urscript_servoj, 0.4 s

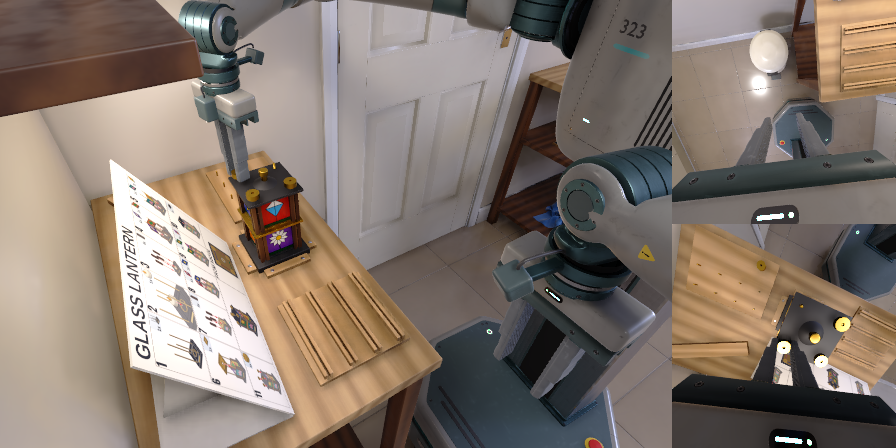R joints 94 60 -98 99 91 -85 -159, 600 -407 193, 0 0 -100, -32 95 0, 22. L joints 88 38 -94 138 85 -88 104, 407 140 178, 0 0 -100, 6 -100 0, 46. Torso joints 755. Base. Camera 719 265 630, -33 -67 -66, -90 45 -1
servoj([1.6432, 1.0417, -1.7157, 1.7261, 1.5938, -1.4772, -2.7824]) # right
rq_move(210) # right
servoj([1.5371, 0.6617, -1.6440, 2.4015, 1.4821, -1.5311, 1.8070]) # left
rq_move(164) # left
set_torso([0.755])
set_base([0.000, 0.000, 0.0000])

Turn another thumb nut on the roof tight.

servoj([1.6502, 1.0420, -1.7238, 1.7278, 1.5942, -1.4738, -1.7958]) # right
rq_move(227) # right
servoj([1.5393, 0.6614, -1.6425, 2.4012, 1.4854, -1.5317, 1.8068]) # left
set_torso([0.754])
set_base([0.000, 0.000, 0.0001])
